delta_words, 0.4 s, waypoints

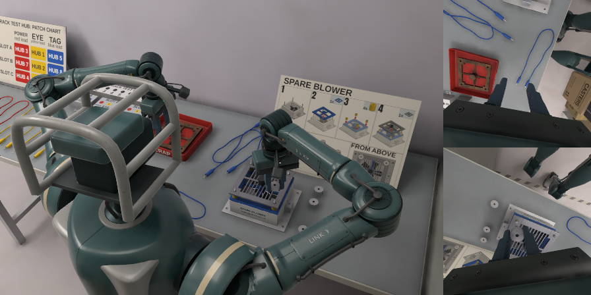R 86 806 749, 0 100 1, -98 0 -18, 25. L -226 745 947, 0 100 0, -44 0 -90, 42. Base. Camera 968, -5 66 75, 100 7 0

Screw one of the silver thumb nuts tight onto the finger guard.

R down 7 ccw 1 close 10 L right 0 tipaway 0 B500500500
